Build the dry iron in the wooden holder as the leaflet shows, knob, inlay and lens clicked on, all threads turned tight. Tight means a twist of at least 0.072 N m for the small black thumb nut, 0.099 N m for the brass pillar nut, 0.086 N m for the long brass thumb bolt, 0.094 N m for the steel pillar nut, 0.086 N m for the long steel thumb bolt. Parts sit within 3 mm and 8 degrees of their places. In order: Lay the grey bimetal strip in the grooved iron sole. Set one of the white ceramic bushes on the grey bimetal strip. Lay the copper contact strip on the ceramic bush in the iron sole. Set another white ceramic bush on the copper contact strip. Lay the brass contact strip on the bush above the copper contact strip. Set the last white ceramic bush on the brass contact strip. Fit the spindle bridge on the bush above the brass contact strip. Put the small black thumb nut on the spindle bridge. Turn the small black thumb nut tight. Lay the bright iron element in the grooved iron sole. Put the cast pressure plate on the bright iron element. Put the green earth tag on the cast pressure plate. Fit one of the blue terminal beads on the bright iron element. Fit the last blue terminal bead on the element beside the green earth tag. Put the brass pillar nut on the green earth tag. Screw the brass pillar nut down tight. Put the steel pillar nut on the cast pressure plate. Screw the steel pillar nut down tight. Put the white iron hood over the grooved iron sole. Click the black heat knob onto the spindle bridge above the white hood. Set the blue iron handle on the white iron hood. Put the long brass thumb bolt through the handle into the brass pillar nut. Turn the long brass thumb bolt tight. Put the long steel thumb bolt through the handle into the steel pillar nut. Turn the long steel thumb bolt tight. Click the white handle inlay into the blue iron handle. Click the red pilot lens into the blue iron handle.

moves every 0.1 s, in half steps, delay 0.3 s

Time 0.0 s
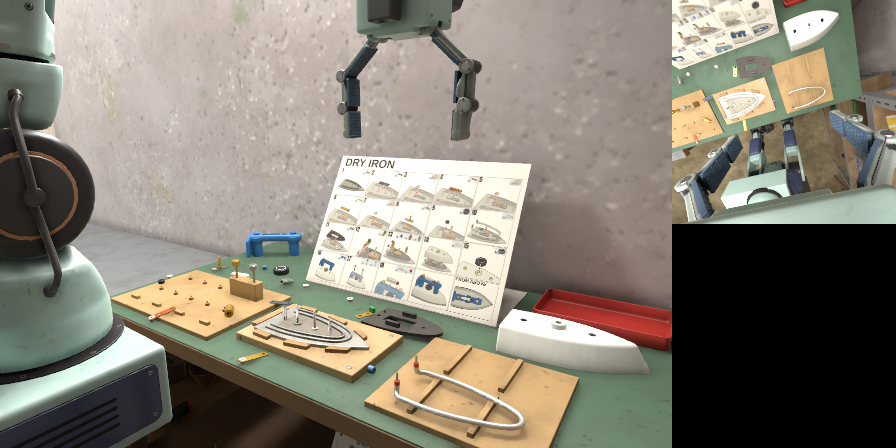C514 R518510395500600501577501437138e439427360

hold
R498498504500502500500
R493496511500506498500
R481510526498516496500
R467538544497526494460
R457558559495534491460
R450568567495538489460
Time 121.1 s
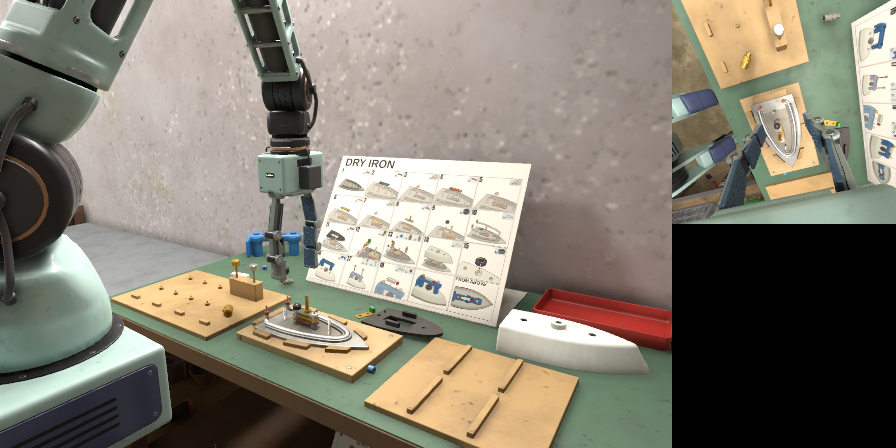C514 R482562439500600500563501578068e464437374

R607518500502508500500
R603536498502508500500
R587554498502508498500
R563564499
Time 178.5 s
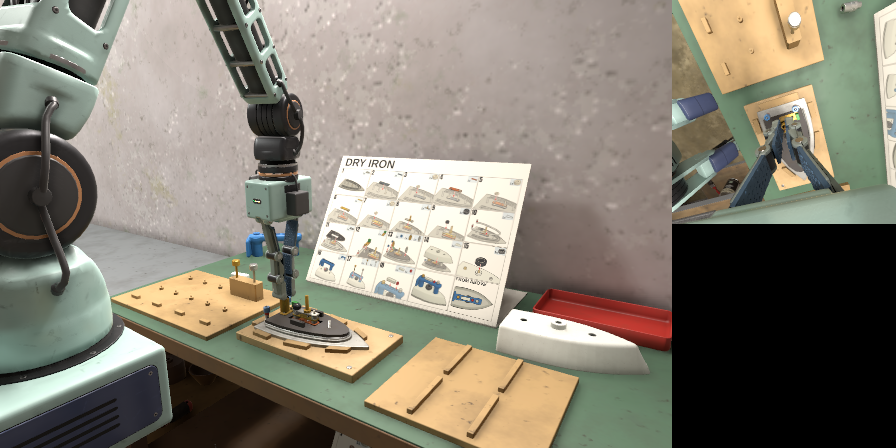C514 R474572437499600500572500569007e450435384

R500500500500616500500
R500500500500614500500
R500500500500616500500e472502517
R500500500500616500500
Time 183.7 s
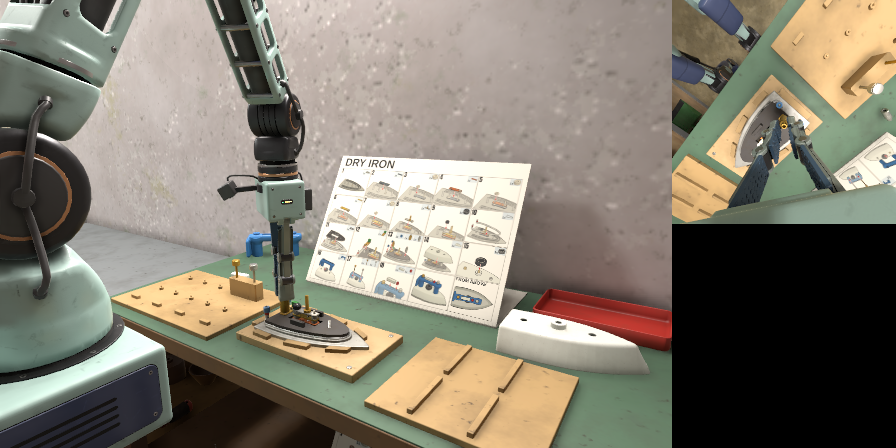C514 R474572436500600500457500590015e456436381

hold
hold
hold
R500500500500520500500
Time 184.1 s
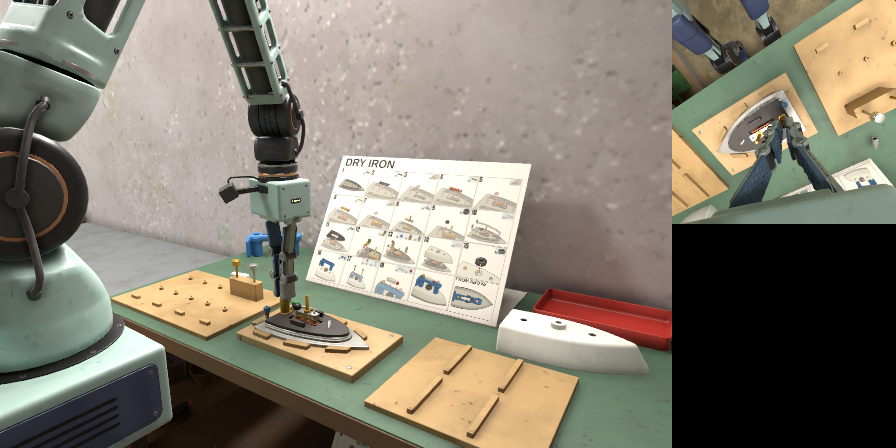C514 R474572437500600500439500579008e458436380

R500500500500554500500
R500500500500582500500
R500500500500602500500
R500500500500612500500
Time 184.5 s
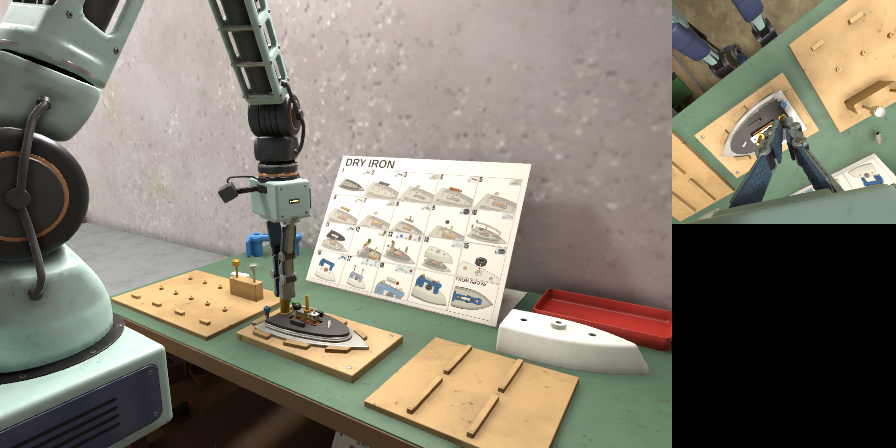C514 R474572437500600500444500583007e457436381

R500500500500614500500
R500500500500616500500
R500500500500616500500
R500500500500618500500
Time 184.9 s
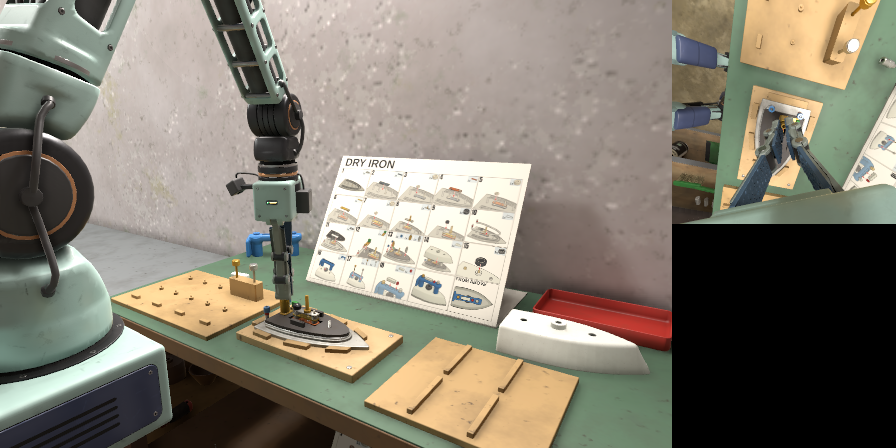C514 R474572436500600500524500597007e453436383

R500500502500618500500
R500500502500614500500
R500500502500616500500
R500500502500614500500e474502517
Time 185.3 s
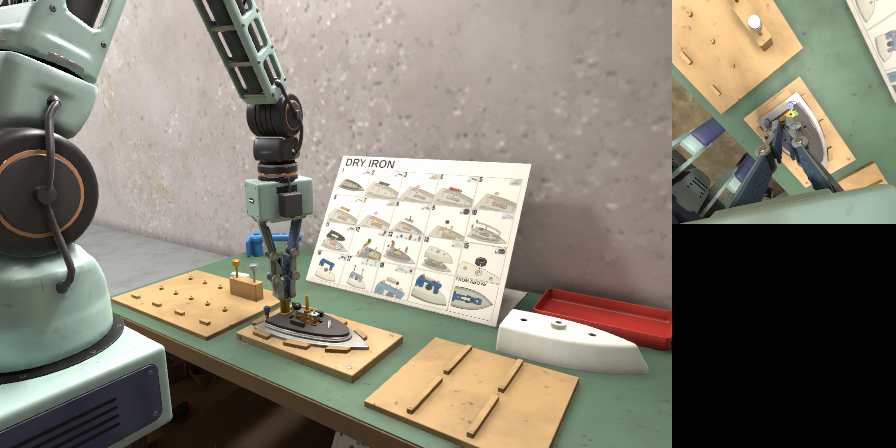C514 R474572436500600500591500542007e448435386

R500500502500614500500
R500500502500614500500
R502500500500616500500
R502500500500614500500
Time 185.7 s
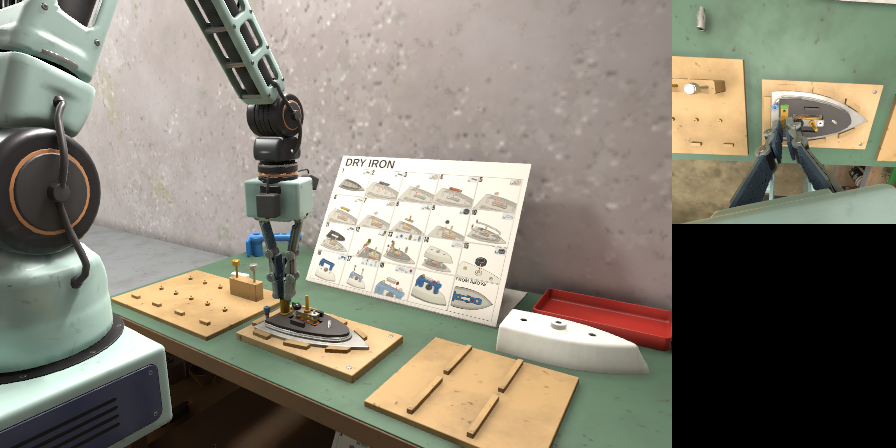C514 R474572436500600500590500457007e443435389

R502500500500616498500
R502500500500616498500
R502500500500616500500
R502500500500616500500
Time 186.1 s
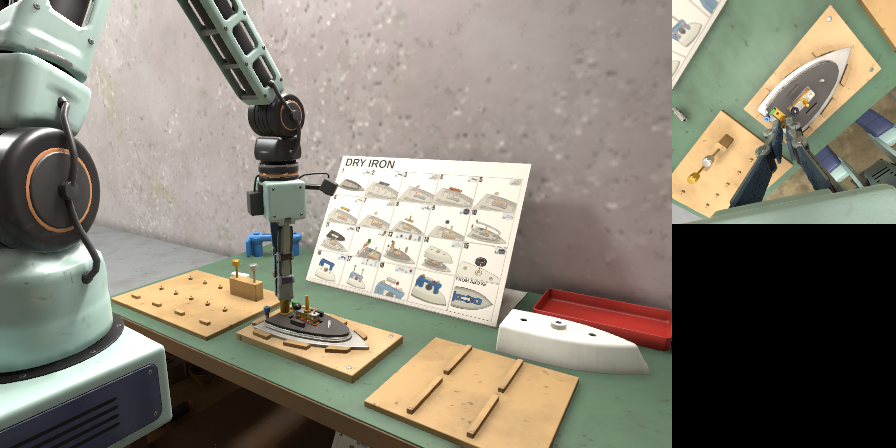C514 R474572437499600500524500403007e438436392

R502500500500616498500
R500500500500614498500e463510520
R500500500500614500500
R500500500500608500500
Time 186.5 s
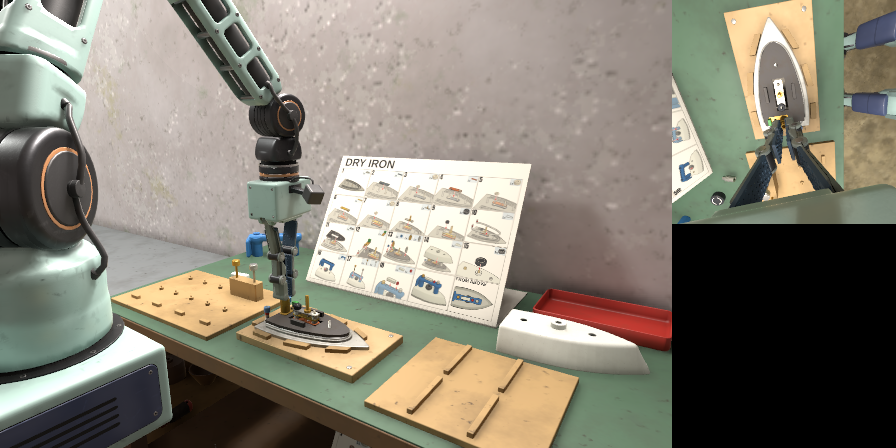C514 R474572437499600500440500420007e433437395

R500500500498594500500
R500500500498568500500
R500500500500530500500
hold
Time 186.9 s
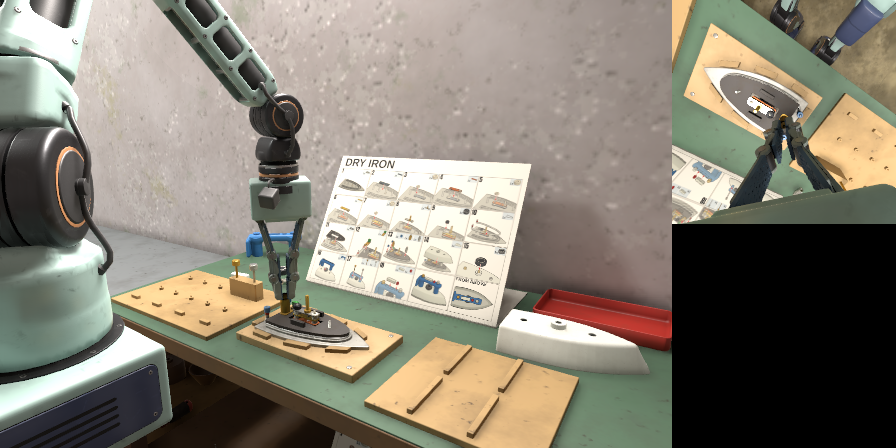C514 R475572437499600501400499491007e426439399

R500500500500500500500
hold
R500500500500500500510
R500500500500500500507
hold
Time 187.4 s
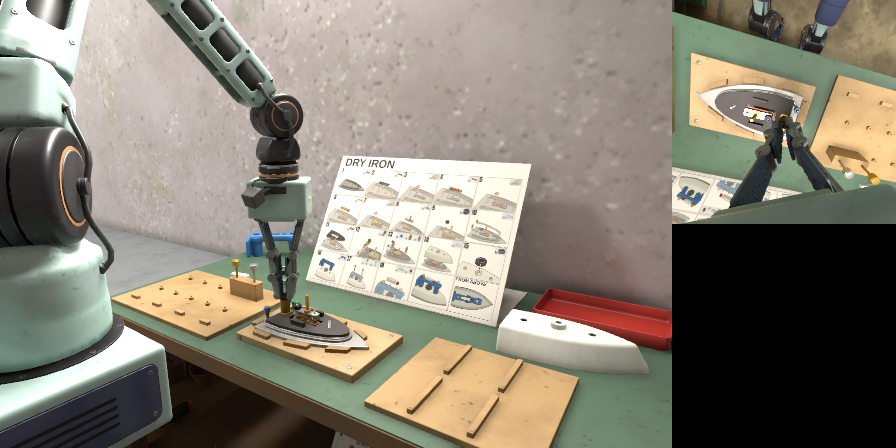C514 R475572437499600501401499513007e424440401

hold
R500500500500480500500
R500500500500446500500
R500500500500416500500
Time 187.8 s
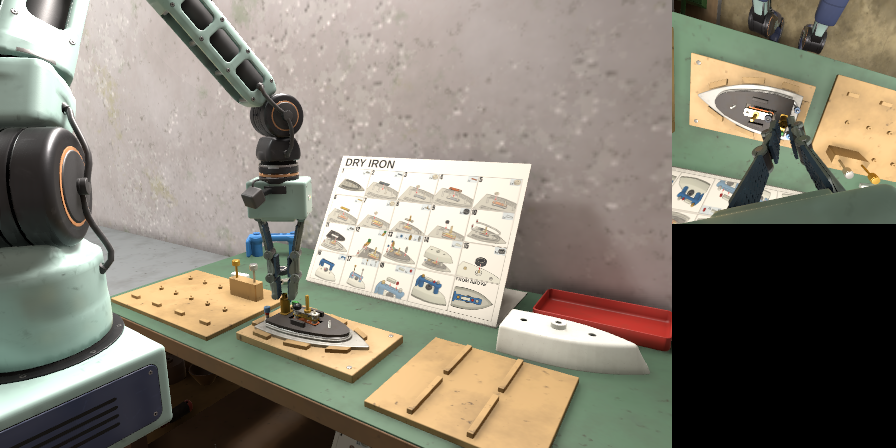C514 R475572437499600501401499513015e424440401

R500500500500398500500
R500500500500390500500
R500500500500386500500
R500500500500384500500
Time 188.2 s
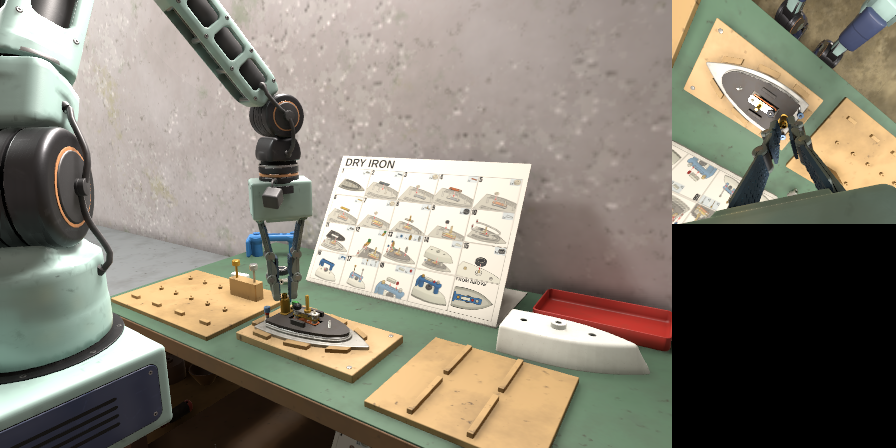C514 R474572437499600500406500466015e427439399

R500500500500384500500
R500500498500386500500
R500500500500386500500
R500500500500384500500
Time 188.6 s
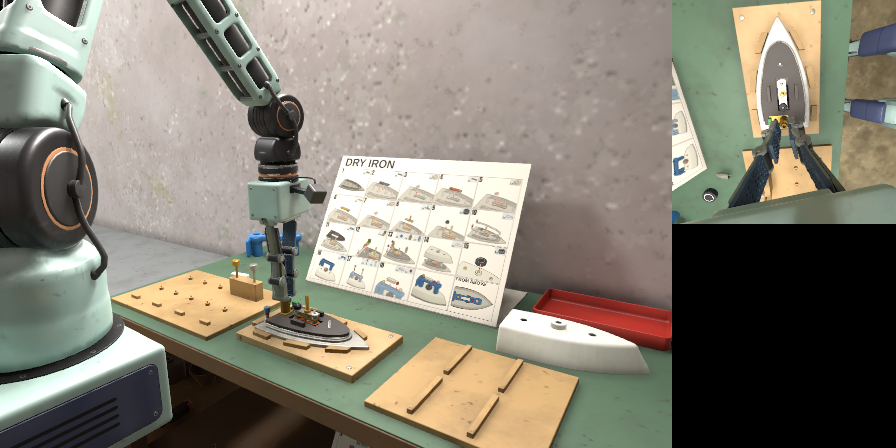C514 R474572437500600500466500406015e433437395

R500500500500384502500
R500500500500386502500
R500500500500386500500
R500500500500386500500
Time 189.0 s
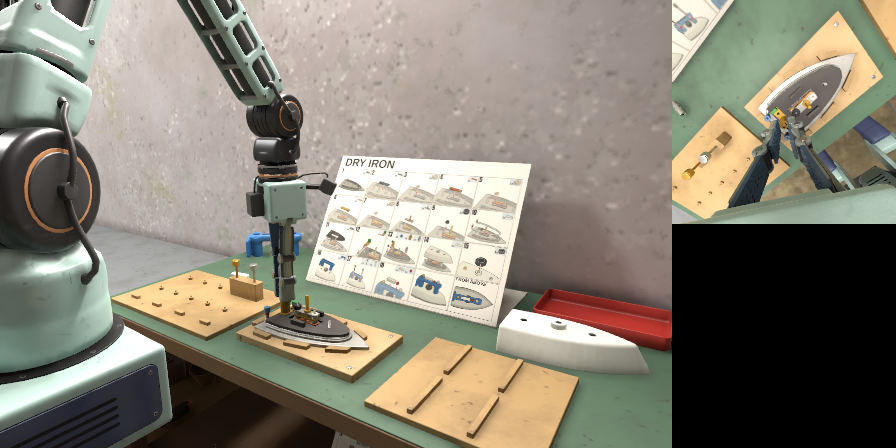C514 R474572437500600500551500414015e439436391

R500500500500384500500
R500500500500384500500e515500490
R500500500500386500500
R498500500500386500500
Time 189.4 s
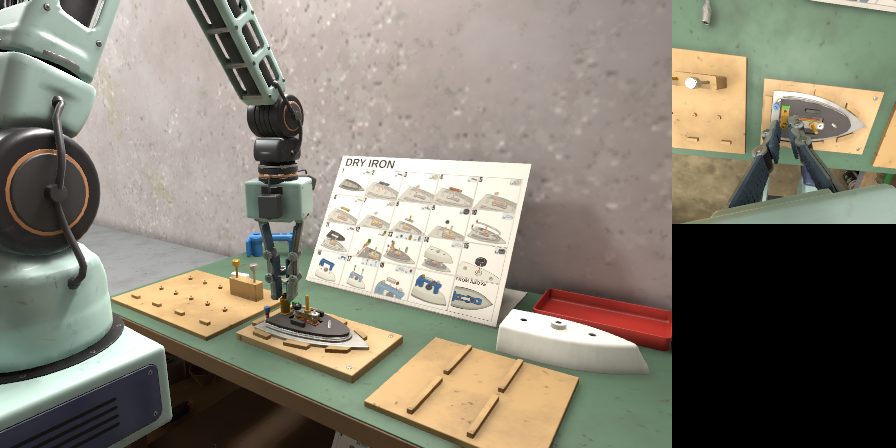C514 R474572437500600500599500484015e444436388

R500500500500384500500
R500500500500382500500
R500500500500386500500
R500500500500386500500
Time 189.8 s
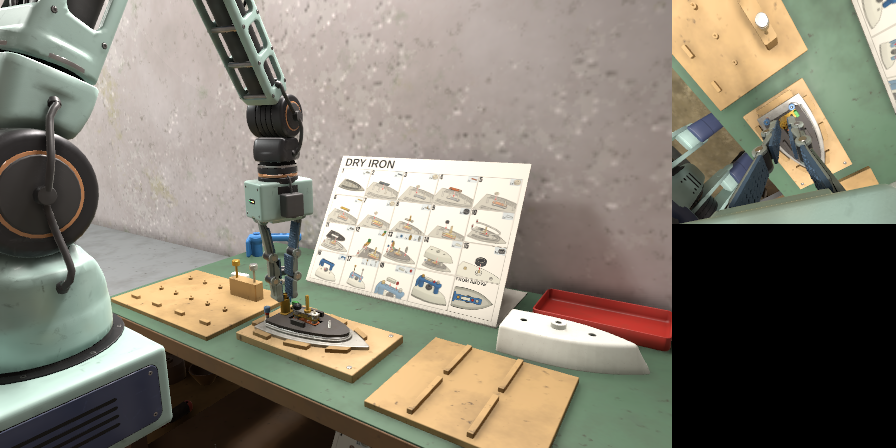C514 R474572437500600500575500566015e448436386

R500500500500386500500
R500500500500392500500
R500500498500404500500
R500500498500432500485
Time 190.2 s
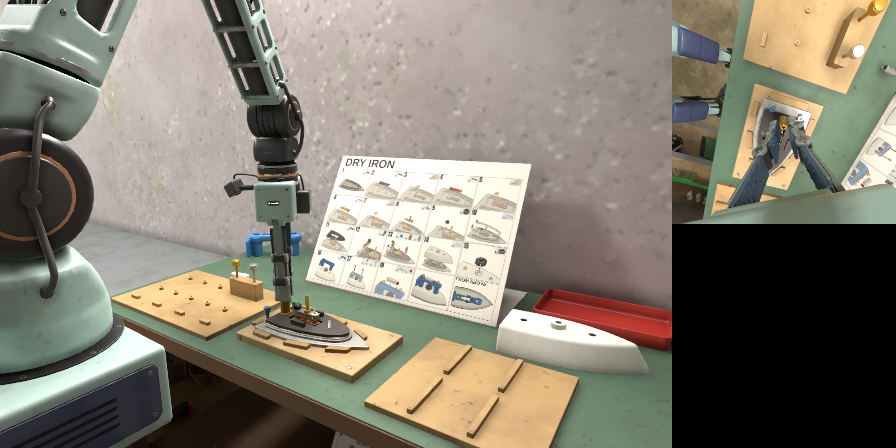C514 R474572437500600500496500600015e454436383

R500500500500470500500
hold
hold
hold
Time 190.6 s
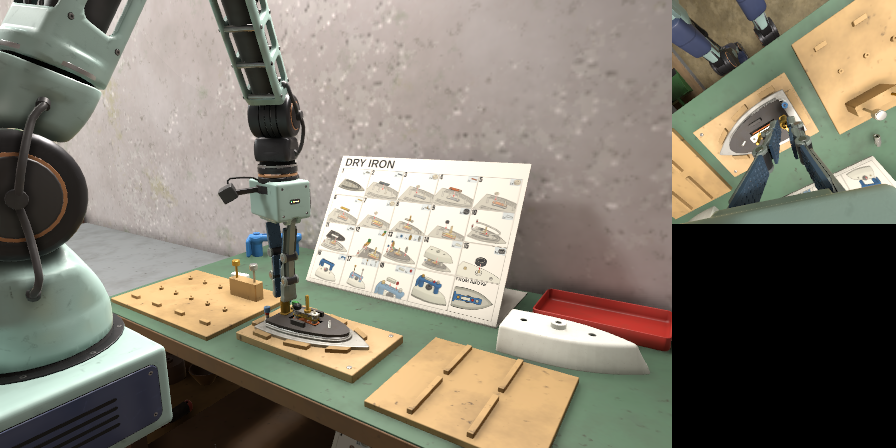C514 R474572436500600500441500581014e458437380

hold
R500500500500520500500
R500500500500554500500
R500500500500584500500
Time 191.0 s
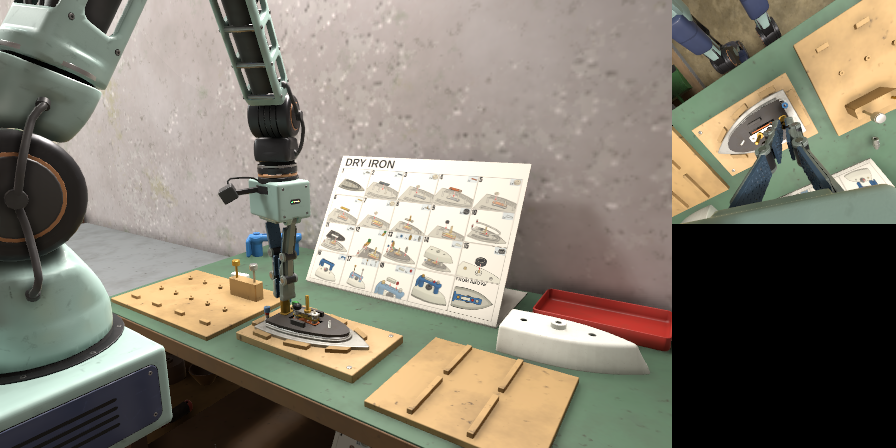C514 R474572436500600500439500579007e458437380

R500500500500604500500
R500500500500612500500e472496517
R500500500500616500500
R500500500500616500500
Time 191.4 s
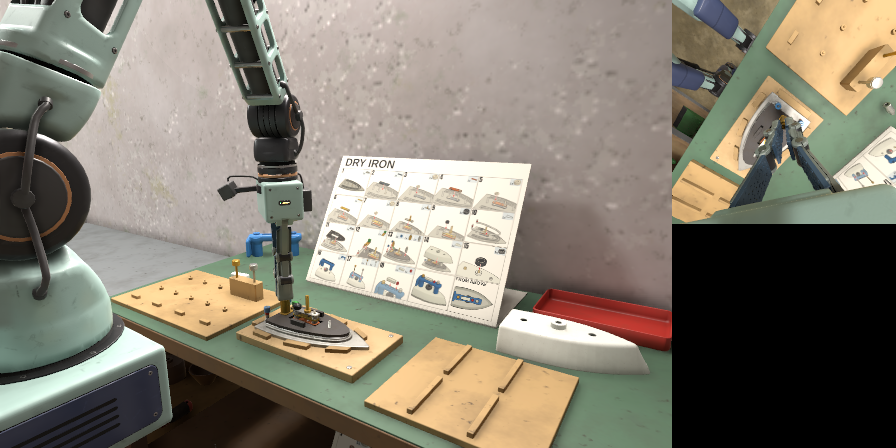C514 R474572437500600500482500598007e456436382

R500500500500614500500
R500500500500614500500
R500500500500616500500
R500500500500618500500
